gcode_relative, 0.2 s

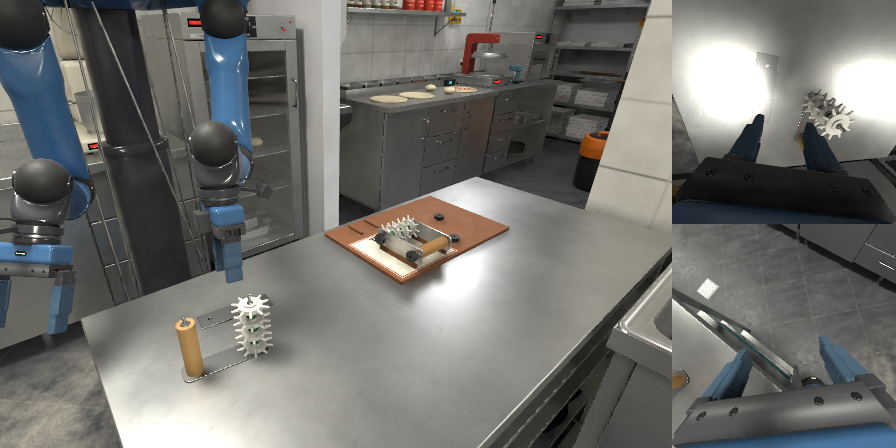R 396 -361 97, 35 -40 -85, -75 -66 0, 94. L 506 -69 119, 16 -10 -98, 97 -19 18, 54. Base. Camera 1068 -339 509, -65 62 -45, 69 72 1

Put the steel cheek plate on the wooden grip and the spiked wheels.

T2 G91 G1 X-15.6 Y10.2 Z-36.1 A2.1 B2.8 C0.1 S54.4
